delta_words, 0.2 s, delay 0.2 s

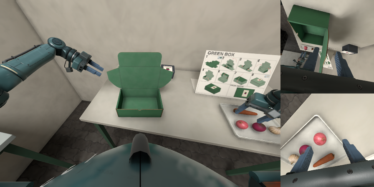R 518 390 241, 8 99 11, -80 0 60, 73. L -230 289 467, 76 64 2, 0 -3 100, 40. Base. Head 0 45. Camera 504, 0 71 71, 100 0 0

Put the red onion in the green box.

R right 31 down 1 near 11 cw 3 L down 1 away 1 tipaway 0 B500500500
